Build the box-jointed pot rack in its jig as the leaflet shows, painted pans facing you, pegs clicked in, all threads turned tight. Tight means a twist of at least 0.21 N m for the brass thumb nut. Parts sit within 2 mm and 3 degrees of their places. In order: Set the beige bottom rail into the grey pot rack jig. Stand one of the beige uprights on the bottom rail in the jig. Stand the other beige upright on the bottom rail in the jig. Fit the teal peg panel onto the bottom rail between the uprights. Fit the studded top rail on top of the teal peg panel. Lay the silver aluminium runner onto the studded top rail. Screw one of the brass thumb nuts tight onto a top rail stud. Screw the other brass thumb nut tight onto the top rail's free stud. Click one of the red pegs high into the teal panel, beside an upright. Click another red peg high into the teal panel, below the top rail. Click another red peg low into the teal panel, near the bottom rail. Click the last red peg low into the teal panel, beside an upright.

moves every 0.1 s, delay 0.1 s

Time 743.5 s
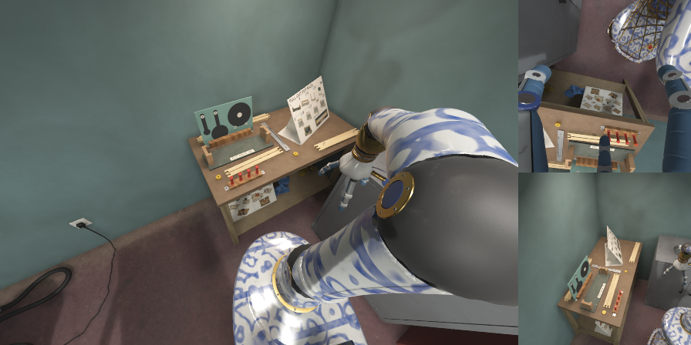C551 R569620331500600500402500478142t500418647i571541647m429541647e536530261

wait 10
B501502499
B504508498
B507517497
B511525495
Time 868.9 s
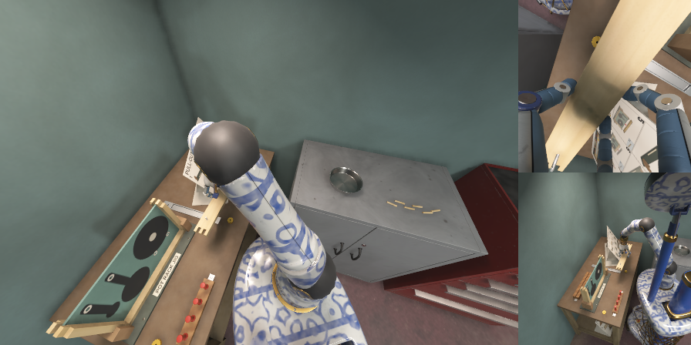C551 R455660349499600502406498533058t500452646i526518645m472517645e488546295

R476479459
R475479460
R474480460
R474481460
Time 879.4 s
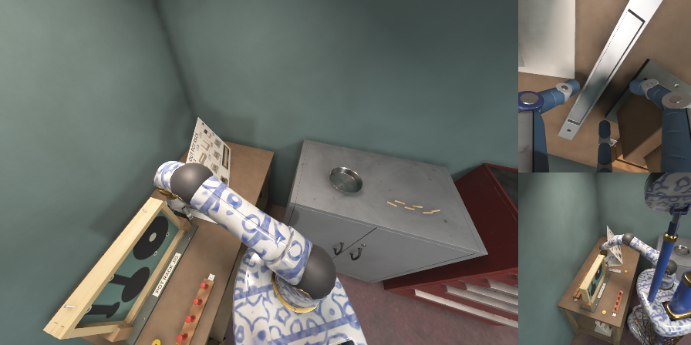C551 R409694344500600501469501405074t500455646i538522647m461523646e462581306

hold
R500502500
R500514500
R500526501500499500500
R500527501
R500520500t500503500i498498500m502499500
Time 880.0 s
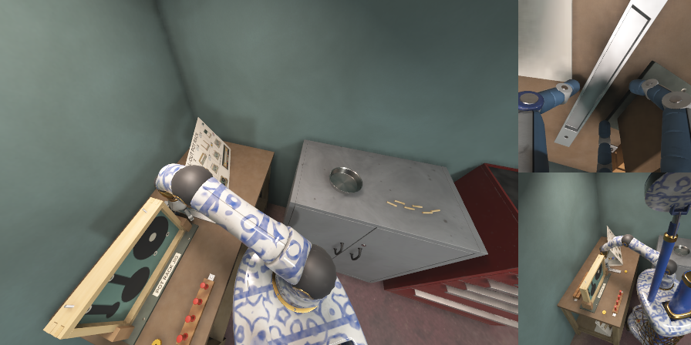C551 R409698344500600501470501405074t500455646i538522647m461523646e461585307

R501510501t500505500i496497500m504498500
R501503502t500505500i495497500
R501501503t500505500m504497500
R501501504i496498500m504497500
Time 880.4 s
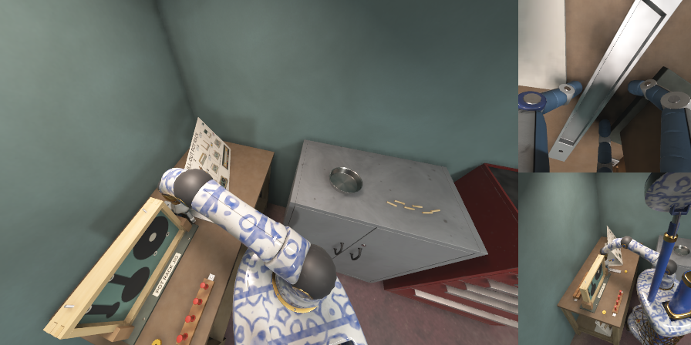C551 R409705345500600501470501404067t500459647i536521647m464521646e460589308

R501501504t500504499i495496499m505497499
R501501503t500509498i488492497m511493497
R501500502500500500500t500514497i482489495m517490495
Rt500497501i502501501m498501501
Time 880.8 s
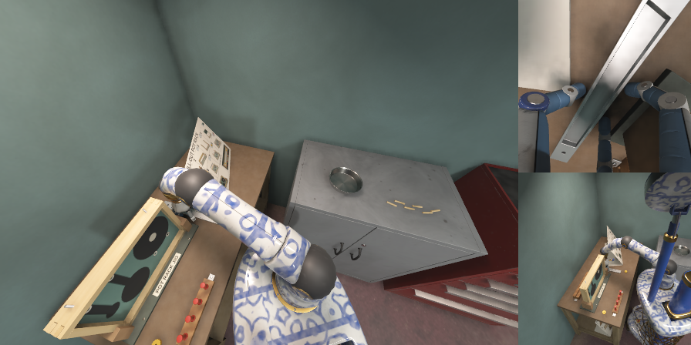C551 R410705346500600500470500405058t500464646i532519646m468518646e460590309

Ri508504502m492504502
Rt500498501i503499502m494502502
R500500500t500499500i497498501
Ri496497500m499500500
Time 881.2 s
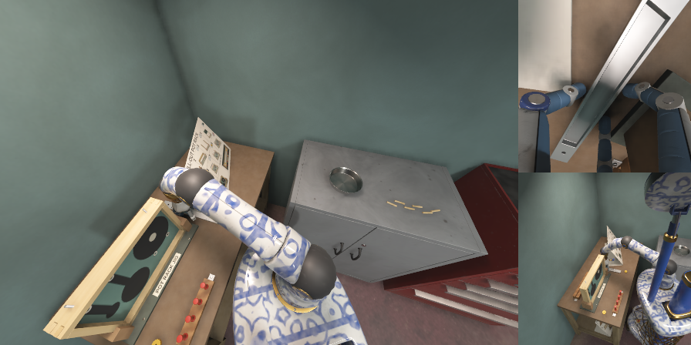C551 R410705346500600500470500405055t500464647i530518646m469518646e460590309

Ri496497500m499500500
Ri495497500
hold
Ri495497499
Ri495497499
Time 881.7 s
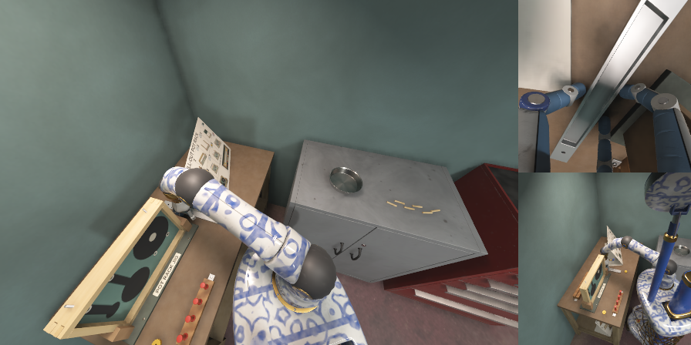C551 R410705346500600500470500405052t500464646i525515647m469518646e460590309

Rt500502500m503499500
Rt500508498i491494496m510494497
Rt500513497i486491493m516491495
Rt500514496i485490492m516491494
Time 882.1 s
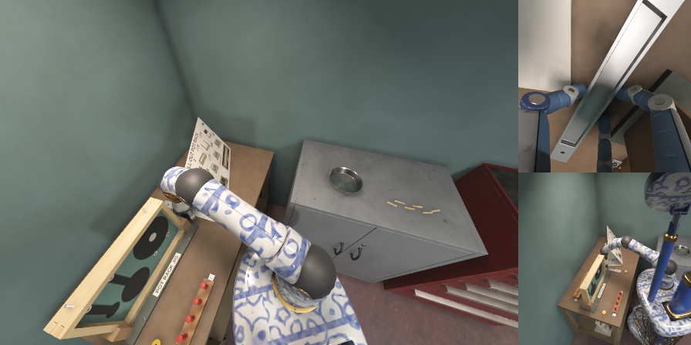C551 R410705346500600500470500405045t500465646i520513646m472516646e460590309

R500498500t500515496i487489494m511493496
R500491500t500517495i492488496m506493498
R500483500i495488496m502493499e502488495
R500477500t500515495i492489494m505494497e502485494
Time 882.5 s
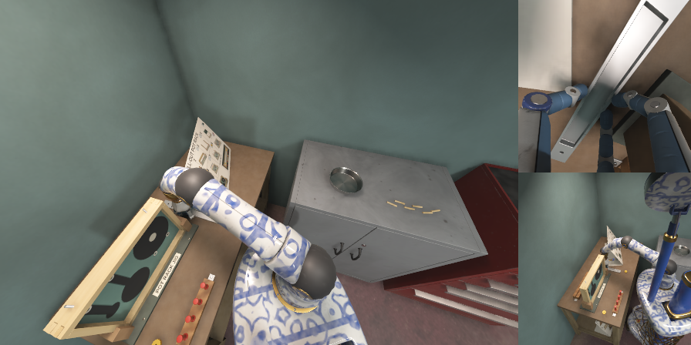C551 R410704346500600500470500405031t500467646i512512644m484512642e461589309

R501476499
R500484500
R500494500
hold
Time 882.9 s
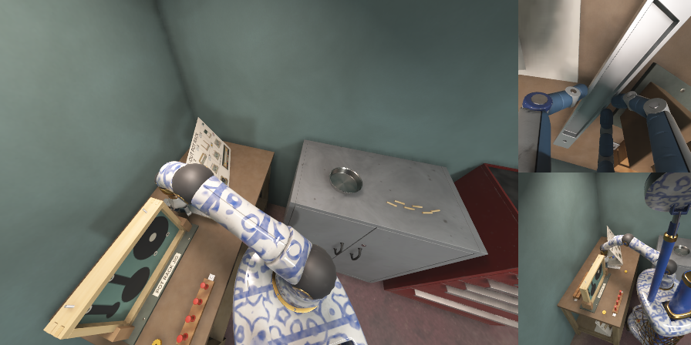C551 R410696346500600501470500405030t500467646i510513643m485512642e462583307

Rt500515495i497490497m503494498
hold
hold
hold
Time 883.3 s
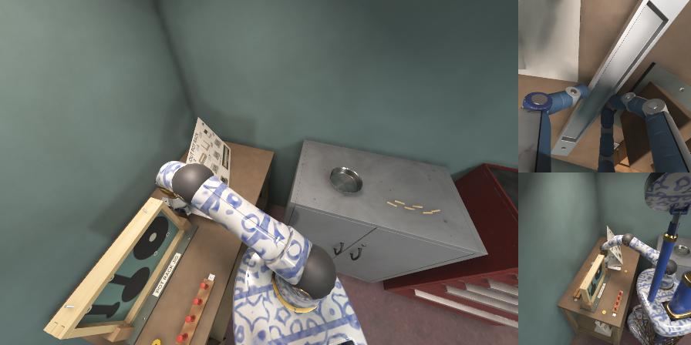C551 R410696346500600500470500405028t500467646i508512643m487512642e462583307

R501499501i495490495
hold
hold
hold
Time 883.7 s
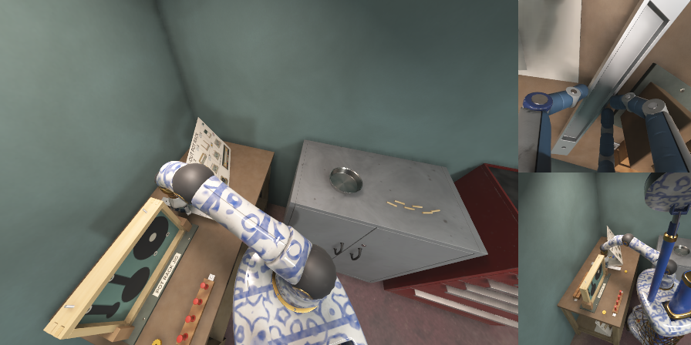C551 R410696346500600500470500405028t500467646i508512643m487512642e462583307

hold
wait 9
R500507498
R499515497
R499515498
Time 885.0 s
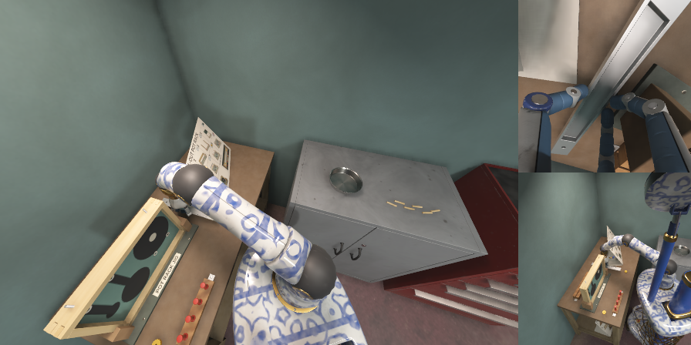C551 R410698346500600500470500405028t500468646i508512643m487512642e462584307

R500511498
R500509499
R500508499t500511497i496494497m502495498
Rt500504499i499497499m501498499
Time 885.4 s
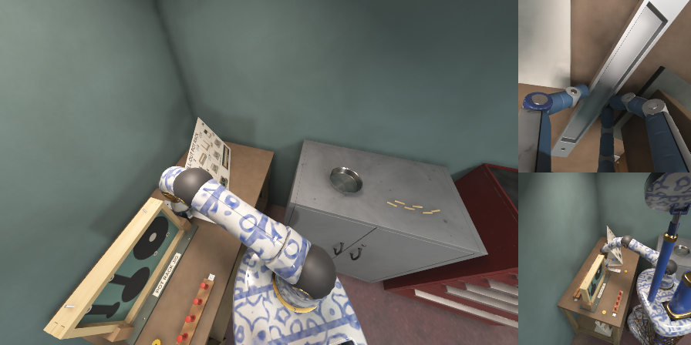C551 R410704345500600500470500405028t500468646i508512643m487512642e460588308

R500500500t500499500i501500500m499500500
Rt500499500i502501500m498501500
Rt500498500i503501501
Rt500498500i503501501m497502501
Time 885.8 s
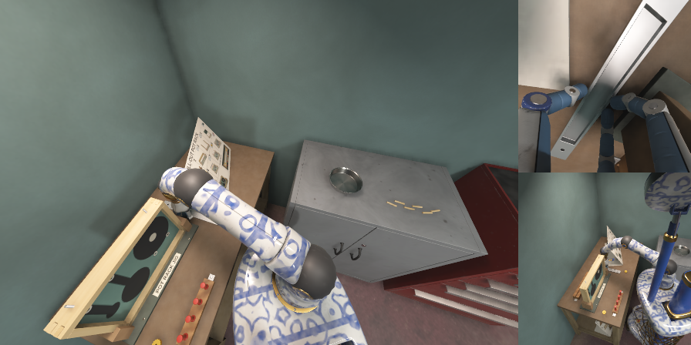C551 R410704345500600500470500405030t500466646i509513642m486513642e460589308

Rt500494500i508503502m492504502
Rt500491500i520507503m485506503
Rt500494500i520506503m485505503
Rt500498500i516504502m488503502
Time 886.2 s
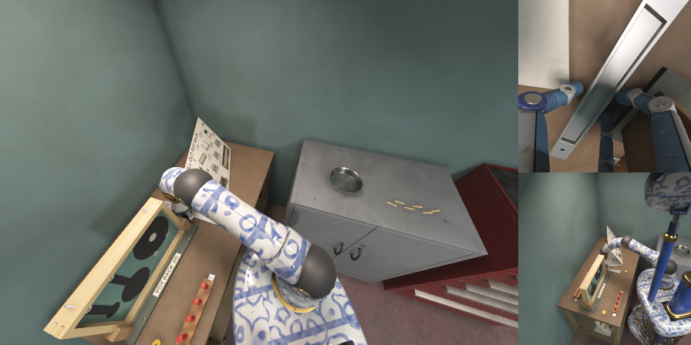C551 R410704345500600500470500405045t500460646i517516645m478516644e460589308

Rt500502500i509502501m493502501
Rt500503500
Rt500502500
hold
Ri501500500
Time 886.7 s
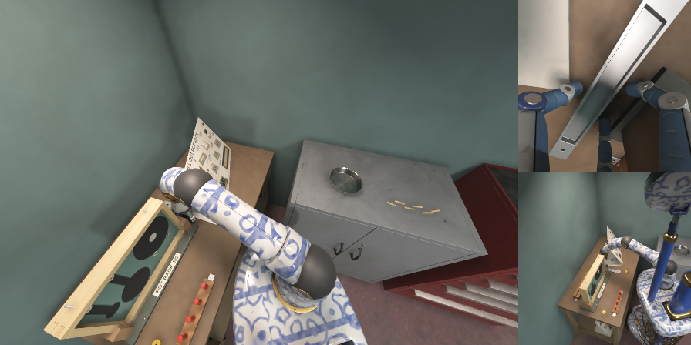C551 R410704345500600500470500405063t500460646i534520647m466520646e460589308

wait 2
R500503501500501501500
R500505502500502501500t500503500i498498500m502499500
R500503502500502500500t500502500i497498499
Rt500506499i491494498m508495499
Rt500512497i484491495m514491496
